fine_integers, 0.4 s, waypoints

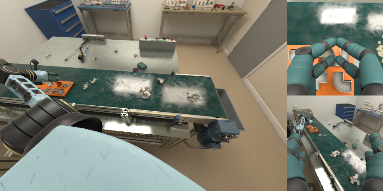R 364 -211 533, 17 97 -16, 98 -16 9, 112, tips 19 -66 131, 19 66 131, -19 66 131, -19 -66 131. L 229 792 97, 64 28 -72, 41 -91 0, 0, tips 19 8 131, 19 -5 130, -19 -8 130, -19 7 130. Base. Head 30 55. Camera 114 37 559, 50 29 -82, 50 -87 0
36441,-21055,53344,-14233,-13142,-13068,11170,1858,-6584,13116,1857,6571,13121,-1857,6571,13121,-1857,-6569,13122,22896,79213,9661,-27165,-5784,-11000,0,1857,778,13058,1857,-536,13038,-1857,-801,12993,-1857,748,12976,0,0,0,5229,9599

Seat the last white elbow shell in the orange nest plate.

36633,-21364,53270,-14222,-13102,-13079,11170,1858,-6583,13117,1857,6567,13123,-1857,6567,13123,-1857,-6567,13122,22971,79064,9803,-27165,-5758,-10978,0,1857,508,12931,1857,-197,12877,-1857,-620,12962,-1857,568,12906,-1166,2961,10,5252,9587
